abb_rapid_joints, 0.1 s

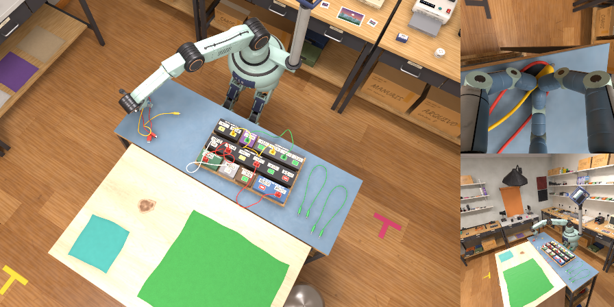R joints 25 63 43 156 -89 11, 472 -363 11, -51 -27 -81, -77 56 30, 5, tips 0 -10 132, 9 5 130, -9 8 132. Torso joints 255. Base. Camera 1081 503 1626, -34 -18 -92, -52 85 2
MoveAbsJ [25.1,63.1,43.1,155.9,-88.5,11.0], vmax, fine, tool0;
g_MoveTo 5.2;
Set_thumb [0.0,-10.0,131.9];
Set_index [8.9,5.0,129.9];
Set_middle [-8.9,7.6,131.7];
Set_torso [255.1];
Set_base [0.0,0.0,0.0];

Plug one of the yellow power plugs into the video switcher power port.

MoveAbsJ [25.2,61.7,43.1,155.7,-89.9,10.4], vmax, fine, tool0;
g_MoveTo 0.0;
Set_thumb [0.0,-4.0,128.9];
Set_index [4.9,3.0,127.9];
Set_middle [-2.9,1.6,127.6];
